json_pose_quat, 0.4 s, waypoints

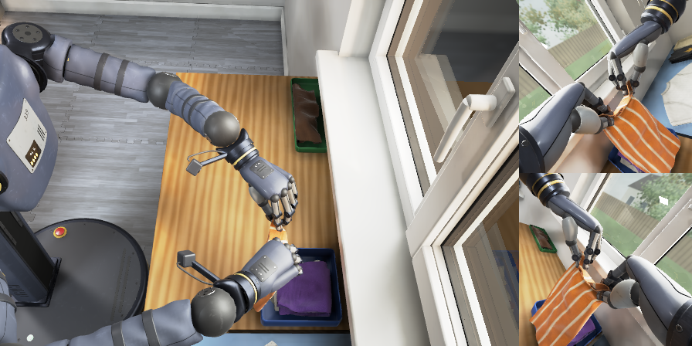R 661 -262 1015, 32 39 -86, 64 59 50, 0, tips 15 38 126, 21 51 126, 4 52 126, -12 47 121, -27 49 110. L 660 -179 1014, 32 -38 -87, -65 58 -49, 0, tips 15 -40 126, 21 -54 127, 4 -50 126, -13 -47 122, -27 -49 109. Base. Camera 577 -668 1846, 4 59 -80, 100 0 5
{"right": {"position": [0.661, -0.262, 1.015], "rotation": [0.071, 0.380, 0.888, 0.250], "gripper": 0.000, "thumb": [0.015, 0.038, 0.126], "index": [0.021, 0.051, 0.126], "middle": [0.004, 0.052, 0.126], "ring": [-0.012, 0.047, 0.121], "little": [-0.027, 0.049, 0.110]}, "left": {"position": [0.660, -0.179, 1.014], "rotation": [0.072, -0.388, 0.885, -0.247], "gripper": 0.000, "thumb": [0.015, -0.040, 0.126], "index": [0.021, -0.054, 0.127], "middle": [0.004, -0.050, 0.126], "ring": [-0.013, -0.047, 0.122], "little": [-0.027, -0.049, 0.109]}, "base": [0.000, 0.000, 0.000]}

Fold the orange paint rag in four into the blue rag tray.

{"right": {"position": [0.692, -0.261, 1.015], "rotation": [0.078, 0.382, 0.886, 0.253], "thumb": [0.017, 0.062, 0.116], "index": [0.020, 0.037, 0.120], "middle": [0.004, 0.044, 0.122]}, "left": {"position": [0.691, -0.179, 1.014], "rotation": [0.075, -0.391, 0.883, -0.248], "thumb": [0.016, -0.053, 0.121], "index": [0.021, -0.044, 0.124], "middle": [0.004, -0.045, 0.123], "ring": [-0.013, -0.046, 0.122]}, "base": [0.000, 0.000, 0.001]}
